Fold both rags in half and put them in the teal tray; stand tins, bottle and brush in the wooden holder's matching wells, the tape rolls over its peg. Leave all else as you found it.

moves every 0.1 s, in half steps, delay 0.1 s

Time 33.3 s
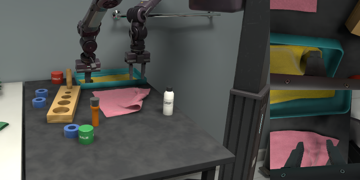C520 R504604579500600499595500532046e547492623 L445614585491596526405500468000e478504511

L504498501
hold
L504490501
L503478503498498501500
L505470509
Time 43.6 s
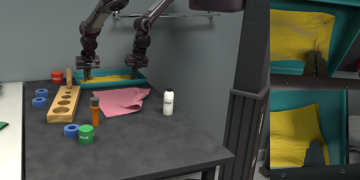C520 R498615614478596520593514535000e557497634 L441612601486591538406499467002e483507520

L504498494
hold
hold
L502498499500502500530
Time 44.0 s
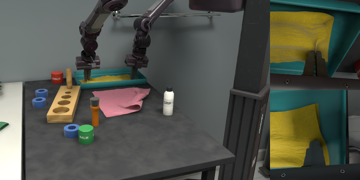C520 R498615614478596520593514535000e557497634 L441613600486591538406500467002e482507518

L499498498
L499496498
L499494496500500500500
L499494496
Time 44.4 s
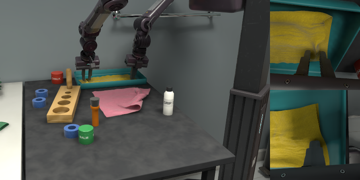C520 R498615614478596520593514535000e557497634 L441612600487591538405500468026e482507519

R504498499 L499494498
R505484496 L503488497
R504466492 L506478494
R502450489 L509462482
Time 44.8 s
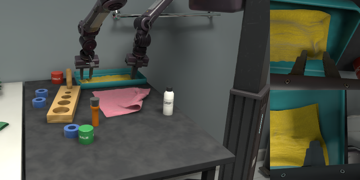C520 R499613614479596520593513535000e557496635 L440611600487591538405500468032e482506518

R504446482499500498540 L514452472497500499514
R507460470497500497540 L519460451495500497500e473466456
R508480461494502496540 L529478429490500495500e478472448
R509492451494502494540 L536490408485500494500
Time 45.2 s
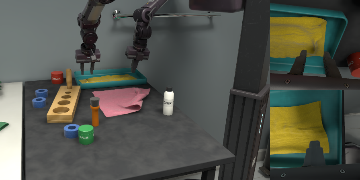C520 R499604609480596518593513535000e558491637 L444603592488593536405500468042e476500508

R508496442491500492540 L543494397484500495500
R505498441490500491531 L548496391483500493500
R503498446491500492500 L551498394483500493500e495480436
R498500450491502492500 L552500398485500494500e498482444
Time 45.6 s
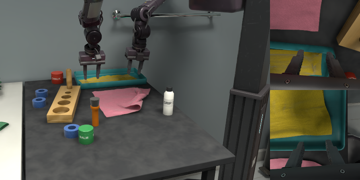C520 R500603597486598512594509534046e554493633 L453602569492597524406500467046e473496491

R494502456493502492500 L555502401486502496500
R487502460494500494500 L558504404488502496500
R483502461494500496500 L562506407488500496500
R480502465494500494500 L562506409488500496500
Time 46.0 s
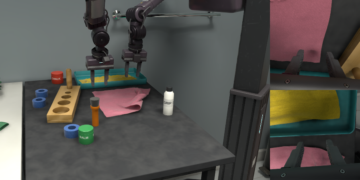C520 R498604587491599507594506533046e550495627 L465602547495599515405500468046e474492476

R480504467494500494500 L561506412488500496500
R480504467496500495500 L561506412490500495500e514486453
R478504467496500495500 L562506414491500497500
R478502467494500496500 L559506417491500497500
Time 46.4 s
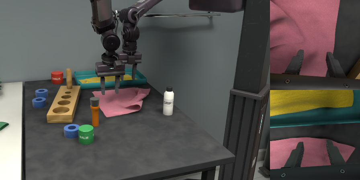C520 R493605579496600503595502533046e546498618 L478604528498600507405501468046e477490464

R483502470494500496500 L556506422491500497500
R489500479497500497500 L542504442493500498500
R491500486499500496500 L529502461495500497500
R497500492499500498500 L515500482
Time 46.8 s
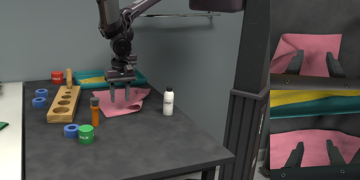C520 R489605573500600500595500533046e543499610 L488605513500600501405500468046e482489454

L507500496498500501500
hold
R503498503 L503498501
hold
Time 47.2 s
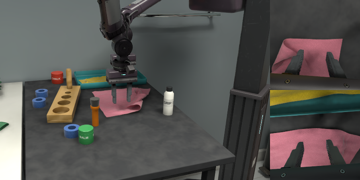C520 R488606573501600500595499532046e542500608 L490605511500600500405500468046e482489453

hold
hold
L501498502
hold
hold
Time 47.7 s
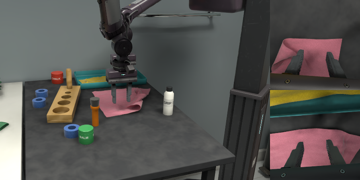C520 R488606573500600500595499532046e542500608 L489605512500600500405500468046e482489453

hold
R502516499 L503516501
R502534499 L503532501
R502544499 L502540499
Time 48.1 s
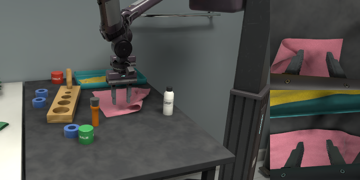C520 R488609573501600500595499532046e542502606 L489609512500600500405500468046e482490455

R500544500499500503500 L503540501
R503532501 L509528503
R504518501 L519514506
L524504509e494506515
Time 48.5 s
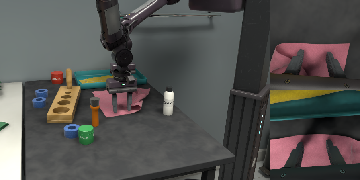C520 R488617573500600500595500533046e543506602 L491616512500600500405500468046e481494458

L531500511
L531498511
R504502501 L530500509
L531500511
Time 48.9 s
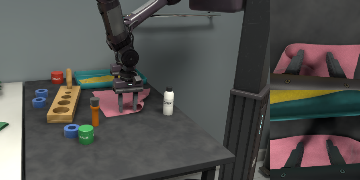C520 R488617573500600500595500533046e543506602 L497616515500600500405500468046e480496460

L531498511
L531498511
L531500511
L531500511
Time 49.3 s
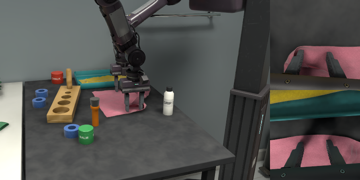C520 R488617573500600500595500533046e543506602 L503616517500600500405500468046e480498462

L526498508
L516498505
L507498502
L503498501
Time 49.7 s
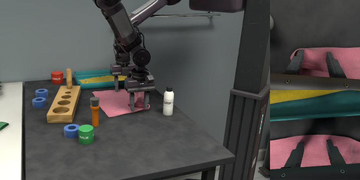C520 R488617573500600500595500533046e543506602 L507616518500600500405500468046e480500464

hold
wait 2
L507500502
L512500504
L514502504
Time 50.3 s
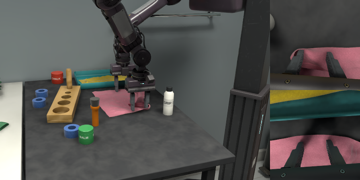C520 R488617573500600500595500533046e543506602 L508616519500600500405500468046e480500464

L511504502
L509506501
R504504499500500500490 L504506501500500500490
hold
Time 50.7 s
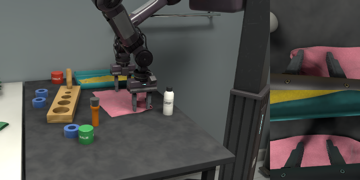C520 R488617573500600500595500533046e543506601 L509617519500600500405500468046e480501465

R506504498498500501490 L502504499500500500490
R505504496 L500504500500500500490
R503504497500500500490 L497504499500500500490
R503504495500500500490 L497504499500500500490
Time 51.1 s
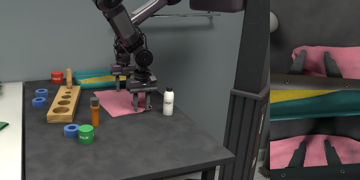C520 R488617573500600500595500533037e543506601 L509617519500600500405500468036e480501465

R504504494498500501490 L497504499500500500490
R504504494498500501490 L497504499500500500490
R504504492 L497504499500500500490
R504504494498500501490 L499504498500500500490
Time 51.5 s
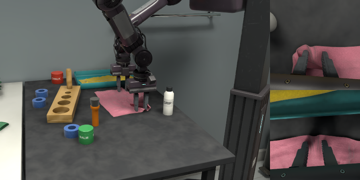C520 R488617572500600500595500533027e543506601 L509617519500600500405500468027e480501465

R504504494498500501490 L502504499502500499490
R504504499498500501491 L502504499500500500491
R504504499498500501491 L504504499500500500494
hold
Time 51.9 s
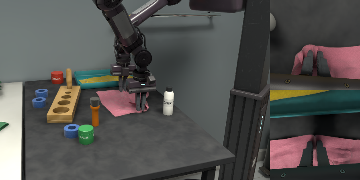C520 R488617572500600500595500533008e543506601 L508617519500600500405500468004e480501465

R502504499500500500495
hold
hold
R502502499
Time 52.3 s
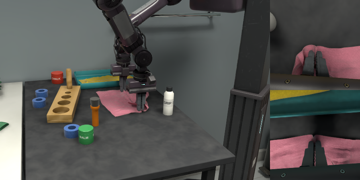C520 R488617572500600500594500533002e543506601 L508617519500600500405500468004e480501464

R502498499 L501500497
R501488502498498501500 L503490495500498500500e496490499
R499474504498496501500 L502474493500496500495
R502450506 L503452497500496500500
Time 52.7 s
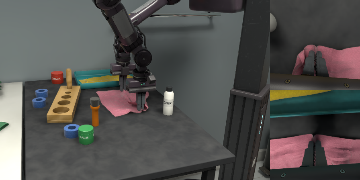C520 R488615572500600500594500534002e543506602 L508616518500600500406500467003e480500464

R504432505500498500500 L506434498
R506420504 L504420499
R505414503 L504414499498500501500
R503412501 L502414499
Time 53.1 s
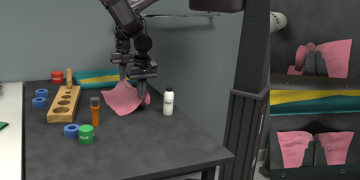C520 R488598573500600499594501535002e542496612 L508598518500600500406500465002e481492457

R503412501 L502414499
R503414501 L502414499e497462491
R503416501e496444514 L504416499
R504432501e494440506 L504432499
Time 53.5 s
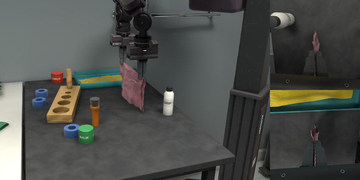C520 R488581573500600499594501535002e542489616 L508581518500600500406500465002e481486455

R504452499e496450501 L504452499
R503476501e494474496 L502476499
Re499490496
R503500501 L503498501
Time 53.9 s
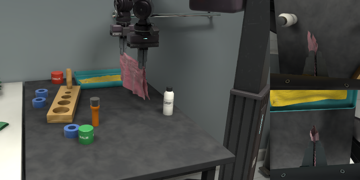C520 R488572573500600499594500535002e541478618 L508573517500600500406500465002e481482454

hold
hold
hold
R504498501 L504500501
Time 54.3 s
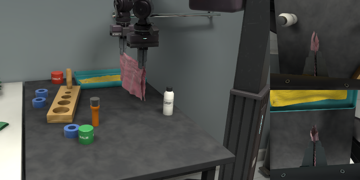C520 R488573573500600499594500535002e541478618 L508573517500600500406500465002e481482454

L505500503
hold
hold
hold
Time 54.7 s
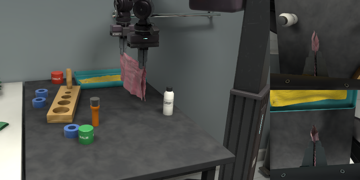C520 R488573573500600499594500535002e541478618 L509573518500600500406500465002e480482454

R504498501
hold
hold
hold
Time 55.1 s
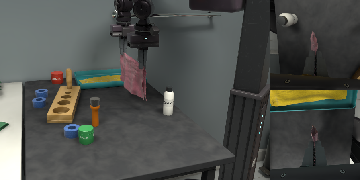C520 R488573573500600499594500535002e541478618 L509573518500600500406500465002e480482454

hold
hold
hold
hold
R509500514501510502500e503492508 L488500508501510502500
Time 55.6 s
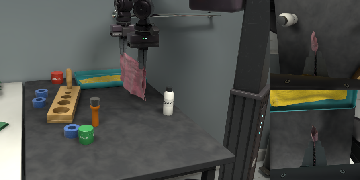C520 R488573573500600499594500535002e541478618 L509573518500600500406500465002e480482454

R515502531501524502500e509486520 L468500517501522502500
R522500547499538503500 L447500531499536503500
R529502556499548503500 L432500542499548503500
R532502557499552503500 L424500551499552504500
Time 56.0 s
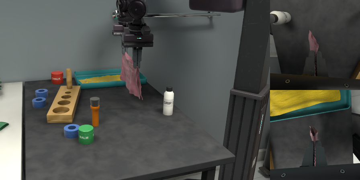C520 R491573580498600500599502514002e546477627 L499573522499600500401499486002e478481458

R532500550501554504500 L422500556502554506500
R529498543502552506500 L424498557503552508500
R527500535503550508500 L429498558503550509500
R527500531503550509500 L431498564504552511500e482494546
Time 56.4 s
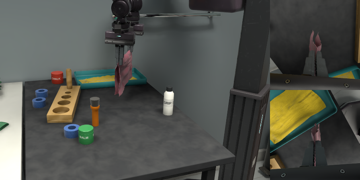C520 R496573590496600501598505479002e552479634 L484573533496600501402496520002e476481464

R526500527505550509500e522502522 L433498569504550511500e481490551
R523500524506550511500e510486511 L436500574506550511500
R520500521508548510500e504482507 L441500577508550510500
R516498516510548509500e495486497 L444500578510548511500
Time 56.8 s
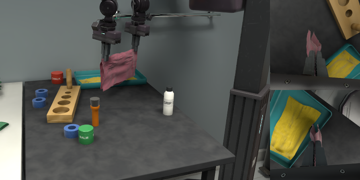C520 R501574596490599507582513444002e557479640 L468574548490599507417488555002e472480474

R512500511510548511500e485482486 L445500580513546513500
R509502508512546511500e473474475 L450500582515548512500
R506500506514546510500e462470462 L454500583514548510500
R501502510515544508500e459472453 L459502586516544509500
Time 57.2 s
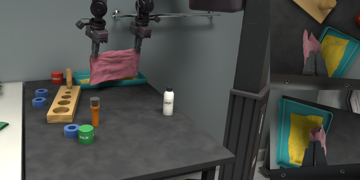C520 R504574599486597519556524421002e554475637 L456574566487597519444477579002e470480483

R496504518517538507500e459474448 L462504587518538509500
R490508539520526508500e473488463 L469508584520524510500
R486512560522514508500e484502478 L475510582522512509500
R484514571522506508500 L478514579522504508500
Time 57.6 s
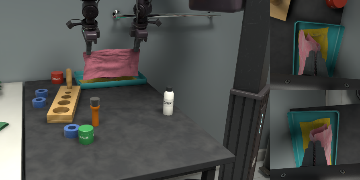C520 R501576605488592538530540413002e546470627 L446576587488592537470461587002e470483495

R481514576522500508500 L479514577522500508500
R480512579522498508500 L479514577523500507500
R479514577522500508500 L481514574523500507500
R481516570521500506500 L481516568522498508500
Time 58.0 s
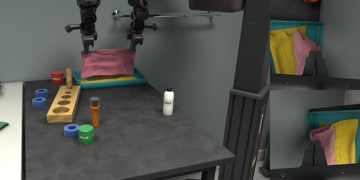C520 R496579622483584552526555420002e546472626 L440579604484584552474446580002e472490503

R486518560518500504500 L483518556519498506500
R494528532512500504500 L493530530512498504500
R504540499e501550496 L504540499507498502500
R511544477e503556497 L511544475501500502500
